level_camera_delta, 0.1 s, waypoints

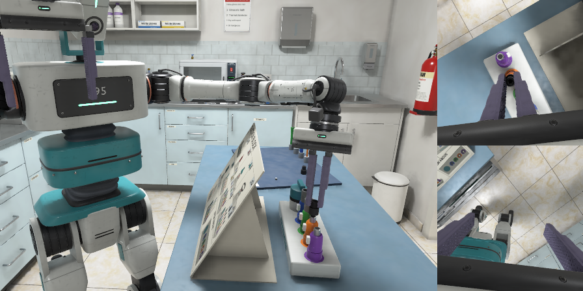R -310 90 593, 0 100 0, -79 0 -62, 128. L 227 341 659, -10 96 -26, -91 1 40, 15. Base. Camera 495, 0 30 95, 100 -1 0

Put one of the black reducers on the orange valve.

R500500499 L500502500500501501486 B500500500
